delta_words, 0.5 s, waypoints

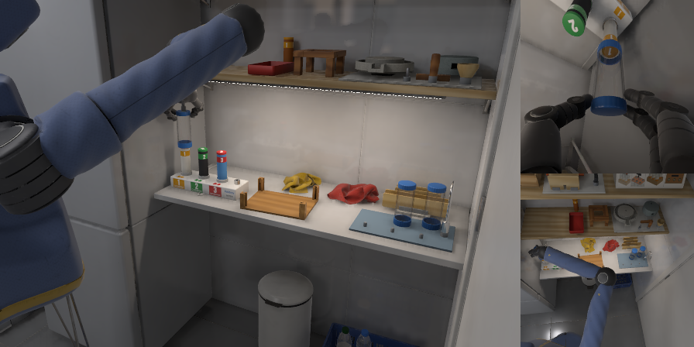R -308 343 1656, -12 72 68, -99 -2 -15, 48, tips 0 -35 176, 15 37 178, -15 35 178. Base. Camera 652, 0 34 94, 100 0 0

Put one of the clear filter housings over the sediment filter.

R right 1 down 68 away 1 ccw 14 close 15t500534487i500468490m500471491 B500500500
